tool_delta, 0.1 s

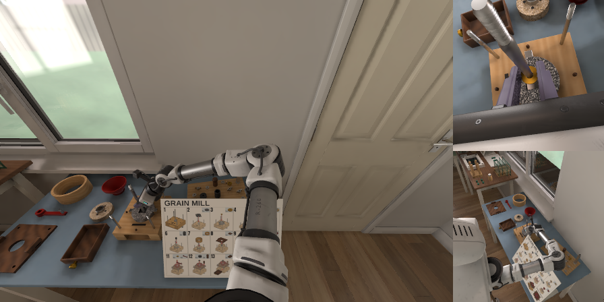R -376 580 412, -71 71 1, 1 -1 100, 23. Base. Camera 720, 0 60 80, 100 0 0

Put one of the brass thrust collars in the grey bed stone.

R480500520500500500477 B500500500
